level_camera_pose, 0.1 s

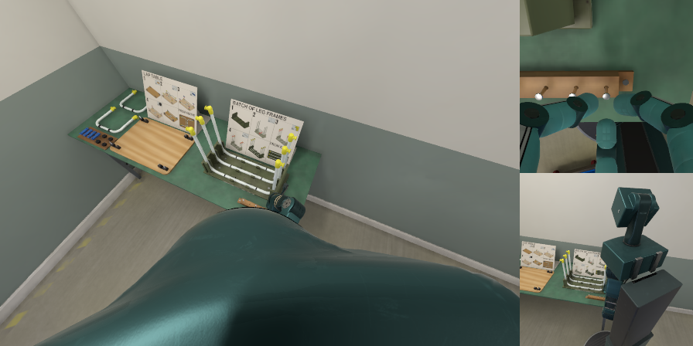R 77 820 246, 0 100 0, 58 0 -82, 17, tips 0 -17 153, 14 8 152, -14 8 152. Base. Camera 899, 0 87 49, 100 0 0
R519705311500600500558500418017t500500500i500500500m500500500 B500500500

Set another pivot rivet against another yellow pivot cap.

R520708312500600500558500418017t500501499i501500500m499500500
